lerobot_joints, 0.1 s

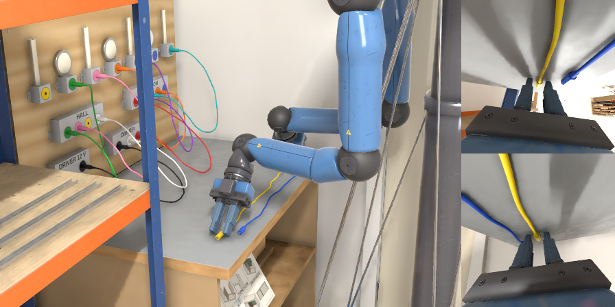R joints -11 -10 100 -45 -98 98, 364 -319 18, 0 -71 -70, 100 0 0, 24. L joints -17 -10 101 -44 -100 100, 364 288 19, 4 70 -71, -100 5 0, 24. Torso joints 672. Base. Camera -216 1583 690, 37 -87 -32, -92 -39 -2
{"right_j1.pos": -11.0, "right_j2.pos": -10.2, "right_j3.pos": 100.3, "right_j4.pos": -44.6, "right_j5.pos": -97.9, "right_j6.pos": 98.0, "right_grip.pos": 26, "left_j1.pos": -17.2, "left_j2.pos": -10.4, "left_j3.pos": 100.7, "left_j4.pos": -44.1, "left_j5.pos": -100.2, "left_j6.pos": 99.8, "left_grip.pos": 26, "t1.pos": 672.0, "forward.pos": 0.0, "left.pos": 0.0, "turn_left.pos": 0.0}

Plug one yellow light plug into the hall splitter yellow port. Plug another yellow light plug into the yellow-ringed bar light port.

{"right_j1.pos": -10.7, "right_j2.pos": -10.1, "right_j3.pos": 100.3, "right_j4.pos": -44.3, "right_j5.pos": -98.0, "right_j6.pos": 97.6, "right_grip.pos": 0, "left_j1.pos": -17.1, "left_j2.pos": -10.6, "left_j3.pos": 100.9, "left_j4.pos": -43.9, "left_j5.pos": -100.0, "left_j6.pos": 100.0, "left_grip.pos": 0, "t1.pos": 672.0, "forward.pos": 0.2, "left.pos": 0.0, "turn_left.pos": 0.0}
